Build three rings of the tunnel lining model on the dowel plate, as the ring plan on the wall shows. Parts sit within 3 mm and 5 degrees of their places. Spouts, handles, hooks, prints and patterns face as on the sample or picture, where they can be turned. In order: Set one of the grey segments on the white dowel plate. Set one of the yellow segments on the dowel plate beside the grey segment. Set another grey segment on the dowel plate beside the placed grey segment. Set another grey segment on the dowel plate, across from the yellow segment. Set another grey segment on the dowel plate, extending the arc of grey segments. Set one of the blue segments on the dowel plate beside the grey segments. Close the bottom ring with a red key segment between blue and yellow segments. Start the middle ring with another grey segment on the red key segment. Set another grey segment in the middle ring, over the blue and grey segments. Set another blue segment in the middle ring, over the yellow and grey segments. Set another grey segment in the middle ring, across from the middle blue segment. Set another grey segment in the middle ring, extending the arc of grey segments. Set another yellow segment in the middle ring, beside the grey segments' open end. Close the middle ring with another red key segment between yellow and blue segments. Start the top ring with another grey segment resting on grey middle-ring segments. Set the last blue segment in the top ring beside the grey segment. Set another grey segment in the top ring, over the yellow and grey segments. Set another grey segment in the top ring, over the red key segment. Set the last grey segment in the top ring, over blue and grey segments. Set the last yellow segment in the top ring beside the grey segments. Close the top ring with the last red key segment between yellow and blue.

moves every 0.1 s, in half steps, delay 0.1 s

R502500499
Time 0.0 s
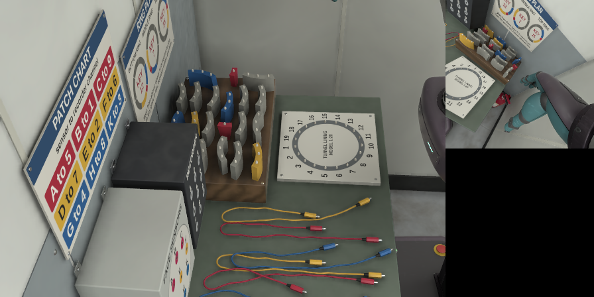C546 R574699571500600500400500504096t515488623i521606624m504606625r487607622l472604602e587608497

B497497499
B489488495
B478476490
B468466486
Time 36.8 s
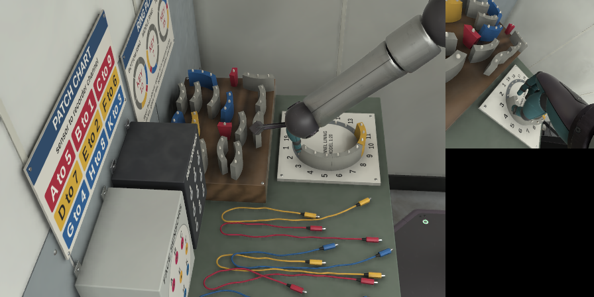C546 R529758502509599509495491600014t514526625i515568626m507543574r490540565l478539559e593649464

R443474502498450505500
R445474501498450505500
R445474501497450504500
R445476501497450504500
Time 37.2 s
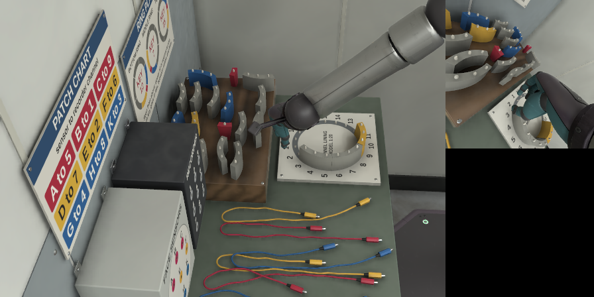C546 R520754502505599510470492595014t514526625i515568626m507543574r490540566l478539559e594645465

R443478502496450504500
R443478502496450504500
R443480502495450503500
R445480501496448502500
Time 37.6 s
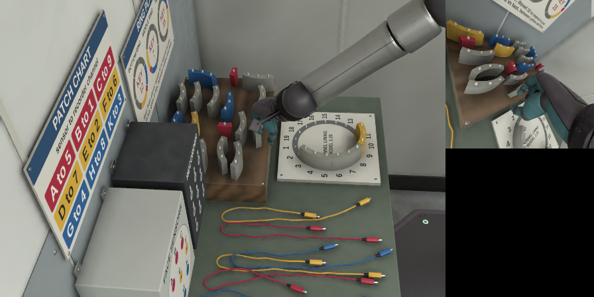C546 R509750502500600508442494581014t514526625i515568626m507543574r490540566l478539559e594643470

R443480502496450502500
R443480502496450502500
R444482504495450503500
R444484504495450503500
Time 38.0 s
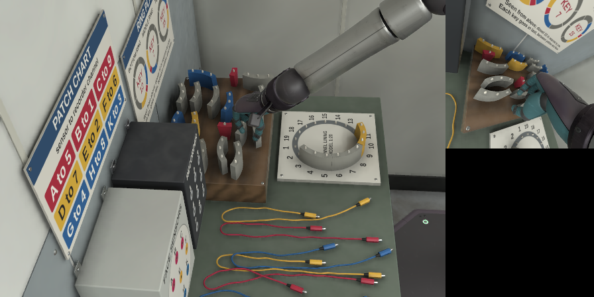C546 R499748501498600506421495561014t514526625i515567626m507543574r490540566l478539559e592641477

R443484502495450503500
R443486502496450500500
R445486503496452500500
R451490505496456500500
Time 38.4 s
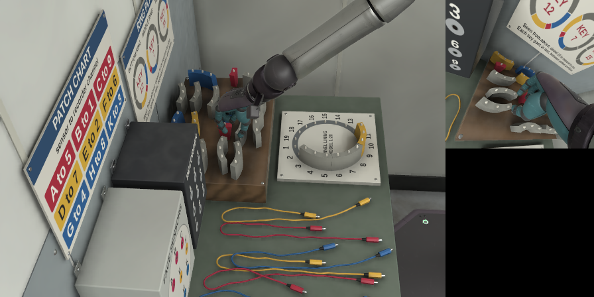C546 R489746501497600503407496536014t514526625i515567626m507543574r490540566l478539559e588640490

R462504504496466502500
R475518504496478502500
R487524502498488501500
R496520502
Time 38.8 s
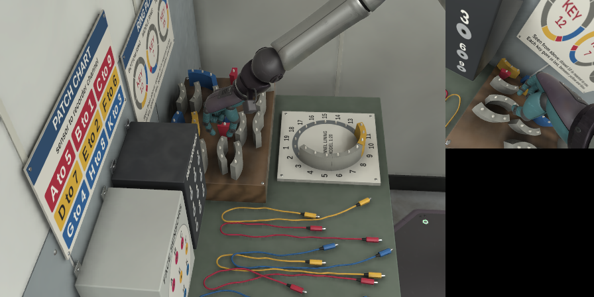C546 R483747502497600501402496519014t514526625i515567626m507543574r490540566l478539559e584642504

hold
R503506501
hold
R503500501
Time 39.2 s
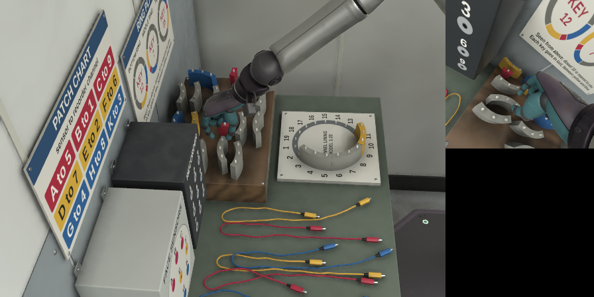C546 R482749502496600500402496517014t514526625i515567626m507543574r490540566l478539559e582644505

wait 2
R502504499t501505499i500497499
R503514496t501509498i501492498m500500498r500500498l501500499
R503528496t501503499i500498499m499500500r500501500l501500500
R502538499t500504499i500496499m500500499r500500499l500500499
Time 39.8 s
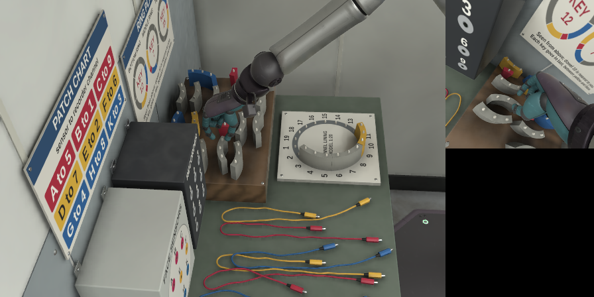C546 R482749501496600500402496517011t515529624i515566625m507543574r490540566l478539559e582645505

R503538501t501507498i501494498m500500497r500500497l500500497
R503530501i501492498r500500497
R503516501t500504499i500496499m500500497r500500497
R503514501t500493502i499506502m500500502r500500502l500499502
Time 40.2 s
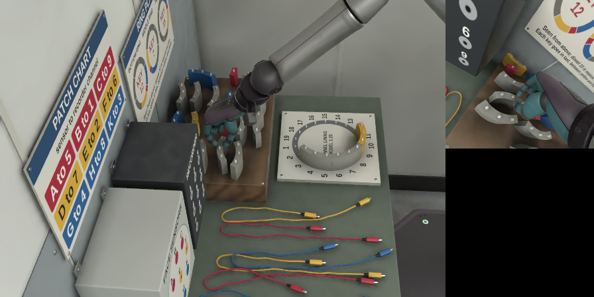C546 R482755501496600500402496517002t515535623i516560623m506543571r490540563l479539556e580647503

Rt500492502r500500502
Rt500492502i499507502l500500502
Rt500497501i500502501m500500502r500500502l500500502
Rt500501500i500499500
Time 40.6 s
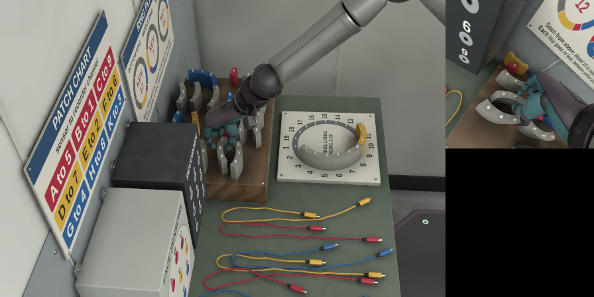C546 R482757501496600500402496517012t515527625i515566625m507543573r490540564l478539558e579648502

hold
Rt500508500i500494500
Rt500506500
Rt500506500i501494500
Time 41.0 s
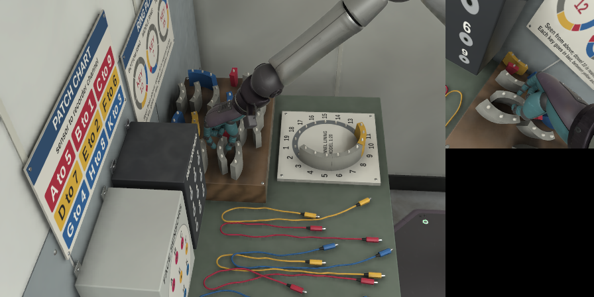C546 R482757501496600500402496517009t515529625i515565626m507543574r490540566l478538560e579648502

Rt500504500i501493500
Rt500505498i501495498
Rt501509497i501492497m500500498r500501498l501501498
Rt501514495i502488495m500500497r500500497
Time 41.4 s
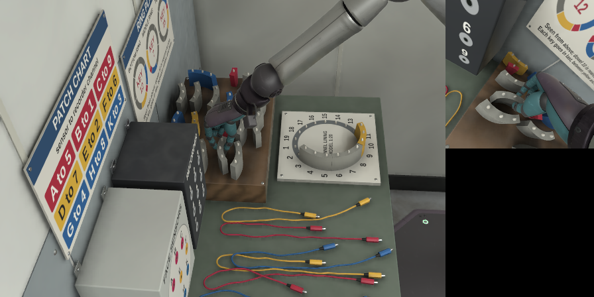C546 R482757501496600500402496517004t515533625i516560626m507543574r490540566l478539560e579648502

Rt501513496m500500497l501501497
R503496501m500500497r500500497
R503488501m500500497r500500497l500500498
R503474501m500500497r500500497l500500498
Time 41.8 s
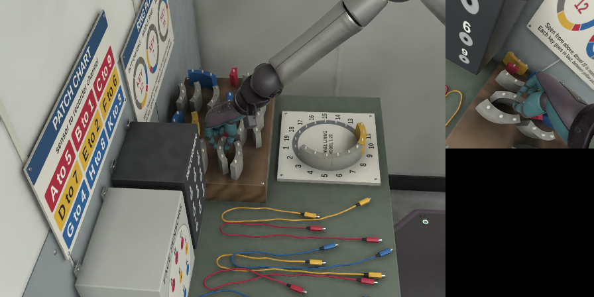C546 R482757501496600500402496517003t515534624i516560626m507544570r490540562l479540556e579648502

R504450503
R506428504m500500497r500500497l500501498
R522410512
R542408521m500500497r500501497l500501498e558440540
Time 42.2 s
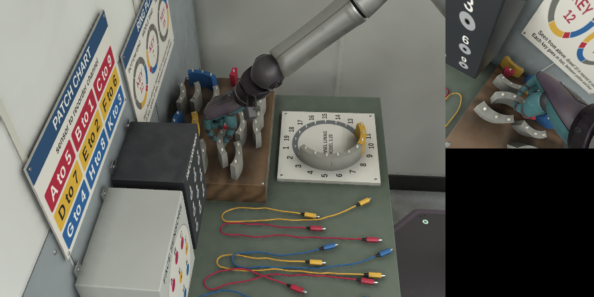C546 R483749501496600500402496517003t515534624i516560626m507544567r490540559l479540554e582645504

R573426537498498501500e569434544
R597452550m500501497l500501498
R613480560497496499500r499501499
R620500560497496499500
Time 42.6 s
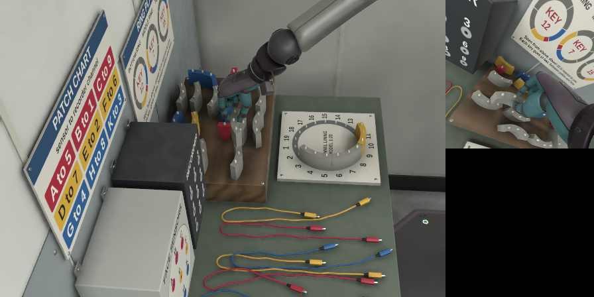C546 R494738507496600500401496517003t515534624i516560625m507544564r490541557l478541552e592634510

R620520560496496500500
R617532560496496500500t502512496r500502499
R614546557
R608556555497496499500
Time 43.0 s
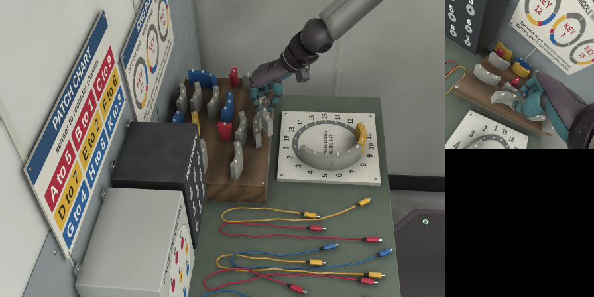C546 R513741517495600498401496514003t515534624i516560626m507545563r490543556l478542551e603627514

R599562549
R584564543497498499500
R559556528
R535548516
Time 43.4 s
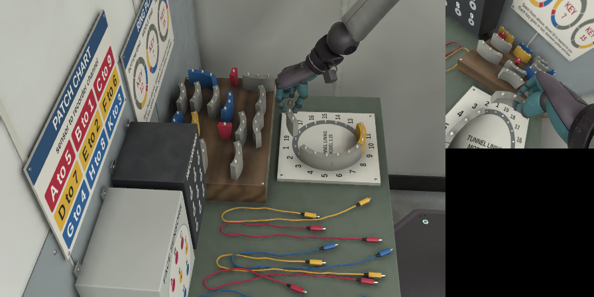C546 R529751525496600496401496513003t516534624i516560625m507545563r490543556l478542551e605626516

R514534506
R505522502
R503510501
hold
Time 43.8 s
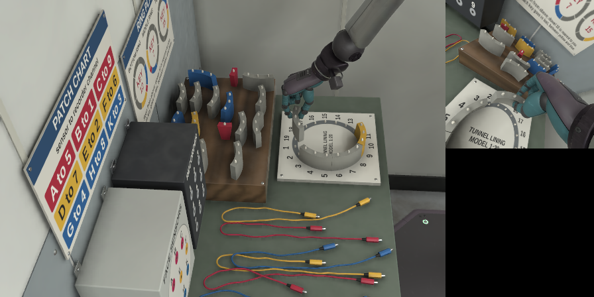C546 R531757526496600496401496513003t516534624i516560625m507545563r490543556l478542551e600628515

hold
hold
R503506501498500501500
R504516503496500502500
R503534501
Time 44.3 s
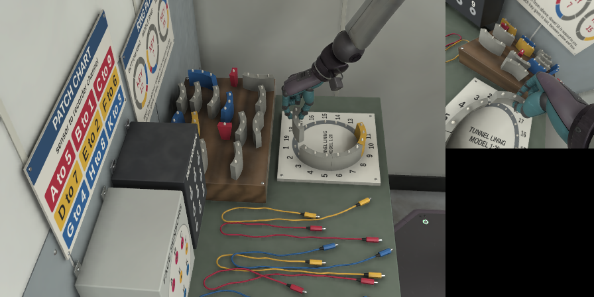C546 R532758526496600496401496513003t516534624i516560625m507545563r490543556l478542551e600629515

R503546496
R501550493498500501500
R502548495
R503540496
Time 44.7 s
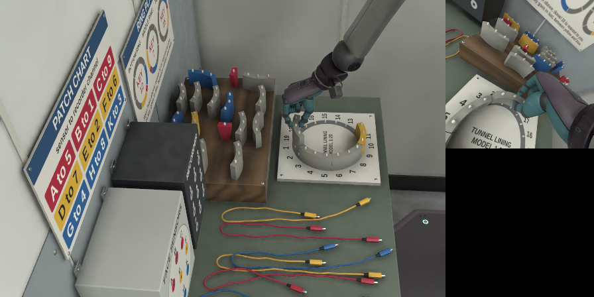C546 R532765525495600494401496513003t516534624i516560625m507545563r490543556l478542551e594633515

R504532498e469526487
R503526501
R502522499
R503520501
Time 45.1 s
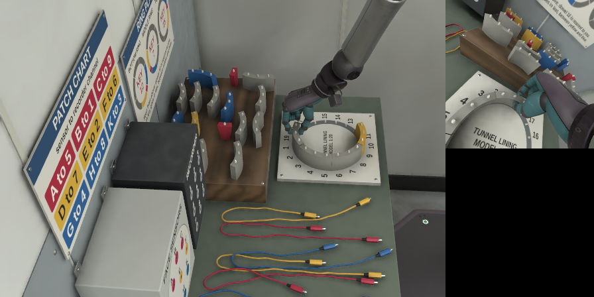C546 R532771525495600494401496513003t516534624i516560625m507545563r490543556l478542551e588638513

R503518501
hold
hold
hold
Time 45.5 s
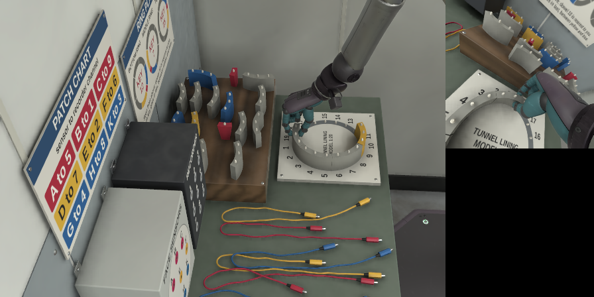C546 R532772525494600494401495513003t516534624i516559625m507545563r490543556l478542551e586639512

R504508500t502509498i501492498
R504504500t500503499i500497499
R504502500t500499500i500501500
R504500500t500497500i500503500
R503488501t500495500i500505500
R503472501t500494500i500506500m500499505r500498504l501498502
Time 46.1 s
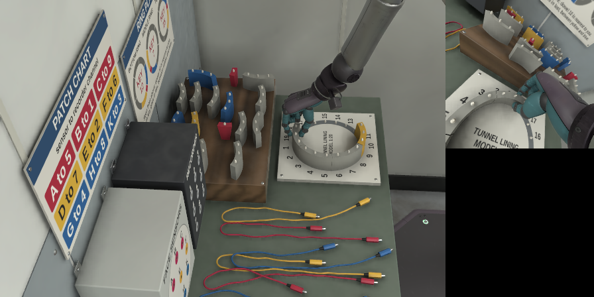C546 R532773525495600494401496513006t515532624i516561625m507545563r490543556l478542551e587640512

R503444501t500496500i499505500m500499504l501497503
R497420499i499502500m499500507r500498507l500499504
R480402492500498500500m499500506r500500504l500499503
R457398481502496499500m500500506r500500503
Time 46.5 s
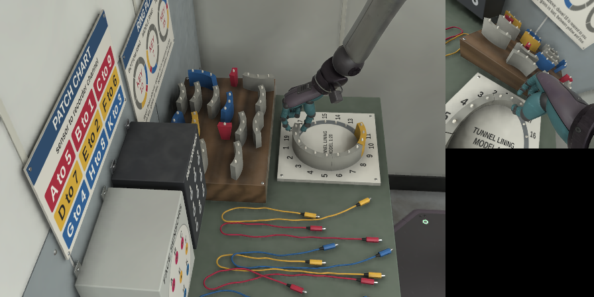C546 R532766525495600494401496513014t515527624i515567625m507544568r490541560l479539554e592634513

R424412469502492499500m500499503r500500502l500500502
R398434457504490498500m500500502r500500502l501500502
R381452450504488500500r500500502
R373462448504486500500r500500502l501500502
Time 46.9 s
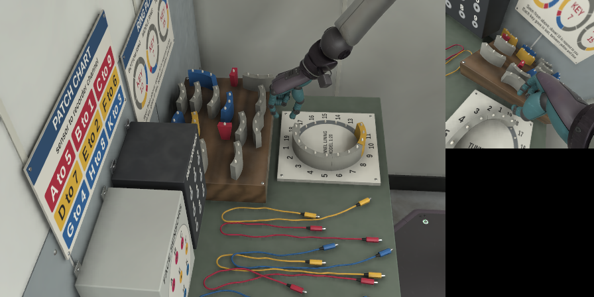C546 R521751520496600495401496509013t515526624i515567625m506543573r490541564l478539557e601628518

R372468446503486501500
R371474444503486501500m500500501r500499501
R371480444503488501500l500500501
R371486444504488503500e427580519
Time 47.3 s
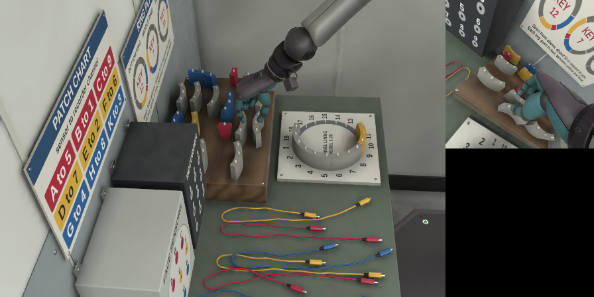C546 R500746512497600497400497501014t515526624i515567625m506543574r490541566l479539559e594635525

R375490447504488503500e427586510
R386496452504488503500
R415510464
R448524477501494502500
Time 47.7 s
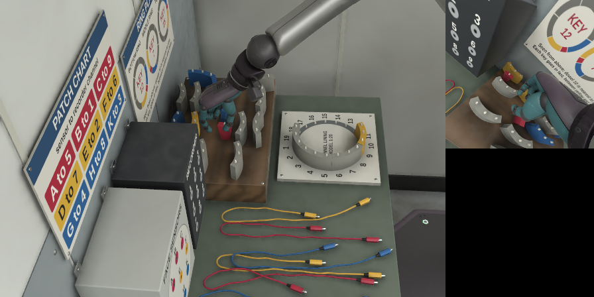C546 R479744503497600499400497494014t515526624i515567625m506543574r490540566l479539559e582648527

R477528489
R491520496
hold
R501504502
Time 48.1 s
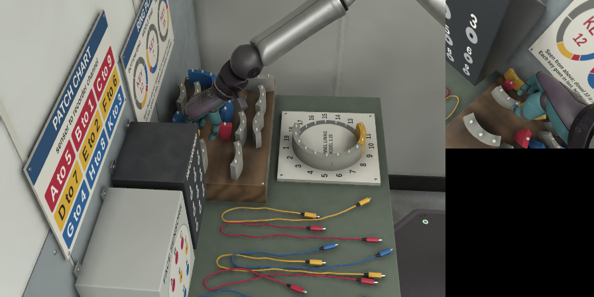C546 R472748500497600499400497492014t515526624i515567625m506543574r490540566l479539559e577656526

hold
hold
R503498501
hold
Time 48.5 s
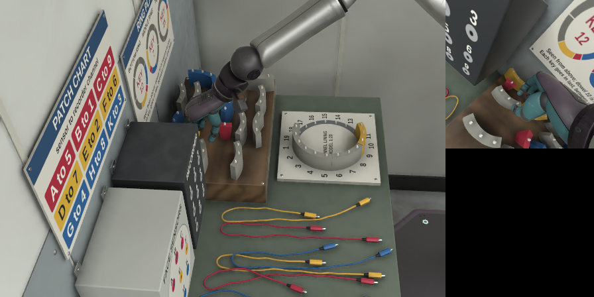C546 R472749500496600499400496492014t515526624i515567625m506543574r490540566l479539559e576656526

R503502501
R502510499
R502522499502500499500
R500534500
R501538502
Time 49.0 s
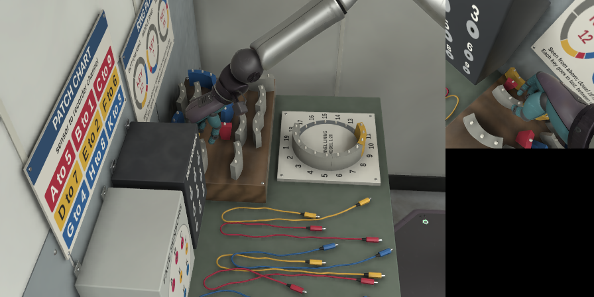C546 R472751499496600500400496492014t515526624i515567625m506543574r490540566l479539559e576657525

R503534501
R503522501
R503512501
hold
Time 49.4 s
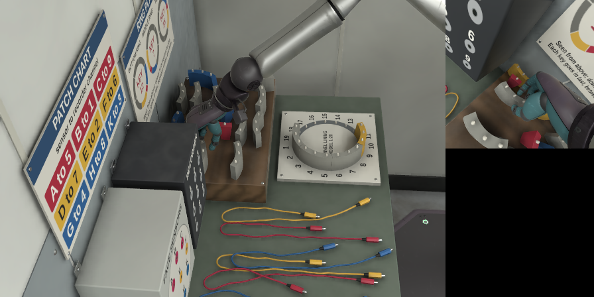C546 R471756499497600500400497492014t515526624i515567625m506543574r490540566l479539559e574659524

hold
hold
Rt500505500i500495500
hold
Ri500495500
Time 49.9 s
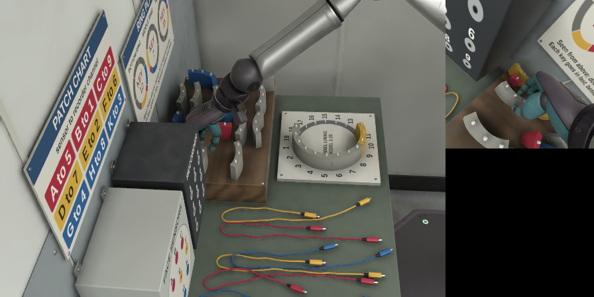C546 R471757499497600500400497492010t515529624i515565625m506543574r490540566l479539559e574660524

Rt500504500i501495500
Rt500504500i501495500
hold
Rt500502499i500497499
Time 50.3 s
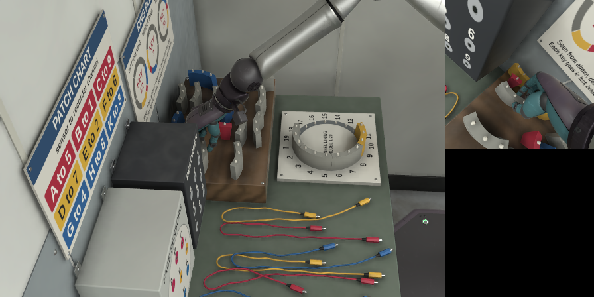C546 R471757499497600500400497492004t516533625i516561626m506543574r490540566l479539559e574660524

Rt500506498i501492497m500500498r500500499l500500499
Rt500510497i501488496m500500497r500500497l501500497
Rt501511496i502489496m500500497
R503496501t501512497m500500497r500500497l501501497
R503488501m500500497r500500497l501500497
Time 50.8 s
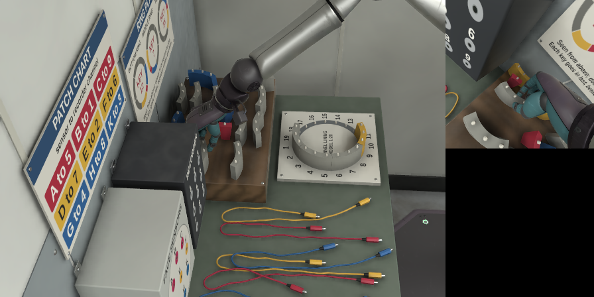C546 R471757499497600500400497492003t515533624i516559625m506543572r490540564l479539557e574660524

R503472501t501511497m500500497r500500497
R506446504500496500500i501489497m500500497r500500497l500500498
R513426507500492500500
R525428514500480500500m500500497r500501497l500501498
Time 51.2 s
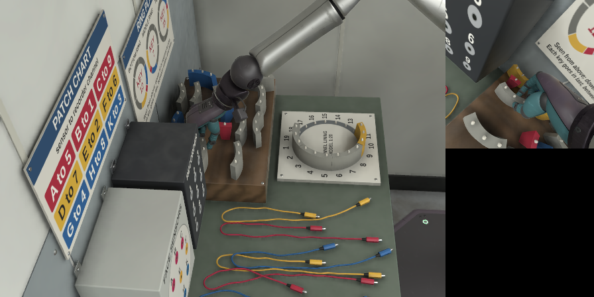C546 R472754499497600500400497491003t515533624i516560625m506544568r491540560l479539554e575658525

R538442521498466501500
R547458528497456499500i502489496m500500497l500501498
R550468533497452499500
R552472532497452499500m500501498r499501499l500501499
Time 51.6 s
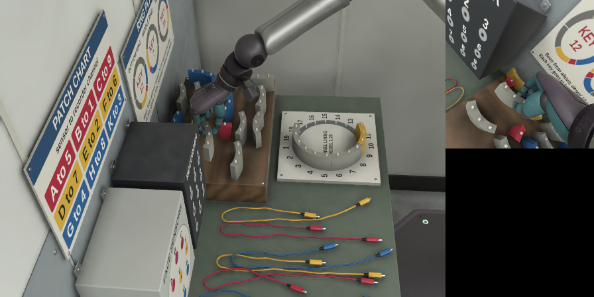C546 R476744502497600500403497476003t515533624i516559626m507544565r491541557l479540552e581655536

R552474532498452501500e539542604
R553478529497452499500
R554480531497452499500m500501499r500502499l500501500
R553484529499450498500
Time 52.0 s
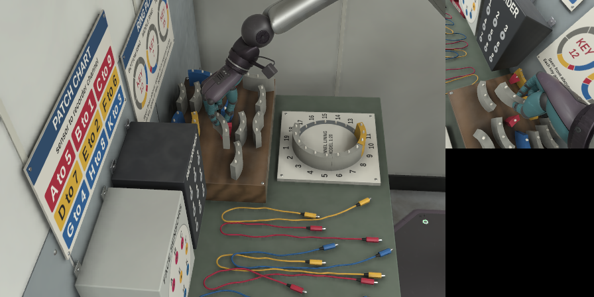C546 R485740507497600498413497451004t515533624i516559625m507545563r490541557l479541551e588660553

R551484530500450500500
R551486530498450501500
R551490530497452499500
R553492529497452499500
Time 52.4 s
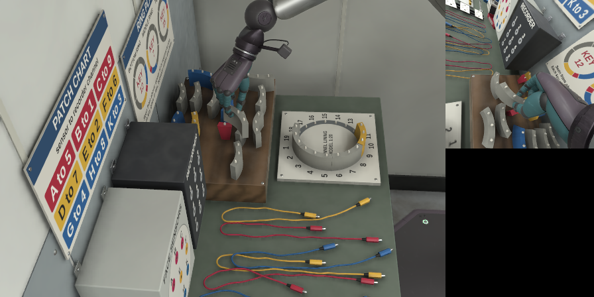C546 R493737512498600497430497429004t515533624i516559625m507546563r490543556l478542551e593667564

R553494529499452498500
R553498529499452498500
R553500529499452498500
R553504529499452498500e505534518
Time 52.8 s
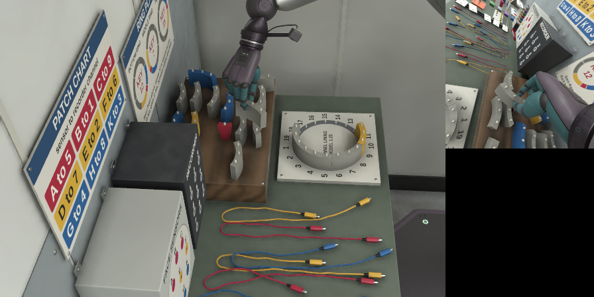C546 R501737517499600496452496412004t515533624i516559625m507546563r490543556l478542551e596673570

R552504528499450498500e503534514
R551508530501452497500e499534512
R550508528501452497500e499526507
R550512528501452497500
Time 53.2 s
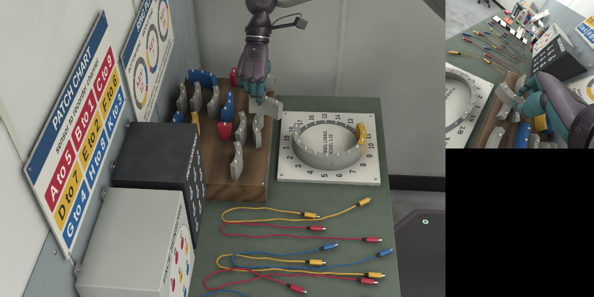C546 R510738522501600496478496402004t515533624i516559625m507546563r490543556l478542551e597678573

R552514528499452498500
R553516529499452498500
R553518529501452497500
R553520529502452499500
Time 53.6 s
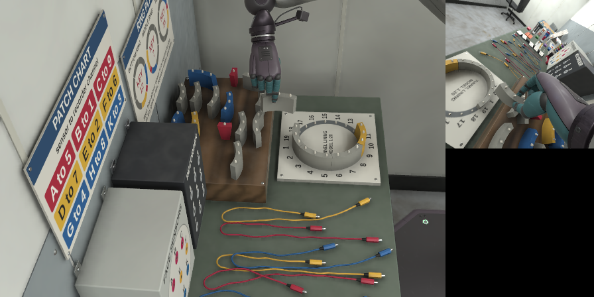C546 R518740527503600496505496400004t515533624i516559625m507546563r490543556l478542551e597682574

R552524528502452499500
R552526528501452497500
R552526528501452497500
R552528528501450497500e499518503
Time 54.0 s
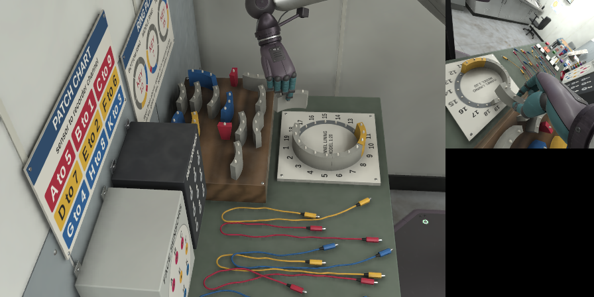C546 R527744532504600498532497405004t515533624i516559625m507546563r490543556l478542551e598684574

R552530528502452499500
R549532527502454499500
R546534524502458499500
R533538517499470498500t502511497
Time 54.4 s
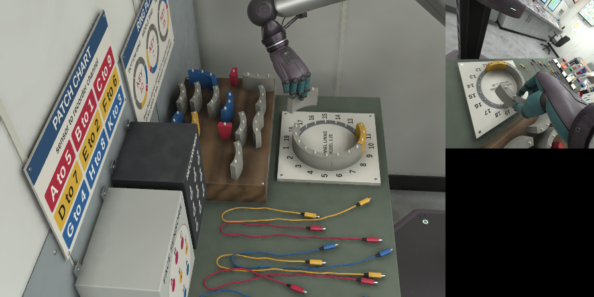C546 R535749537505600500557497418004t515533624i516559625m507546563r490543556l478542551e598686575

R521540510499482498500
R511532504
R505522502502496499500
hold
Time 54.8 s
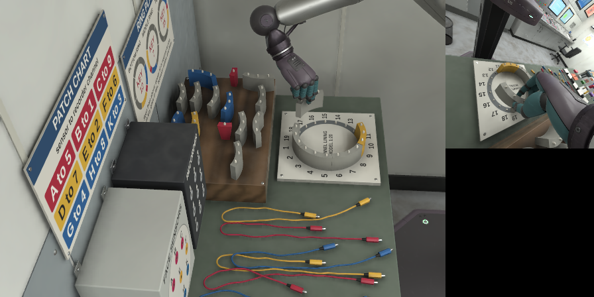C546 R539756539506600500568496426004t516533624i516559625m507546563r490543556l478542551e598688576

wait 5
R501498497
hold
hold
R501502497502498499500
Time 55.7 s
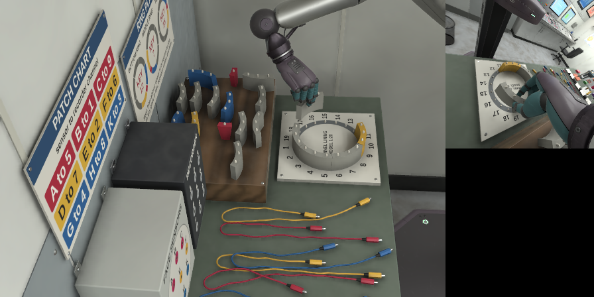C546 R539757539506600501568497427004t516533624i516559625m507546563r490543556l478542551e598689576

R501508497504498498500
R500526496504496498500
R497544495504498498500e482528491
R496552493e483538493
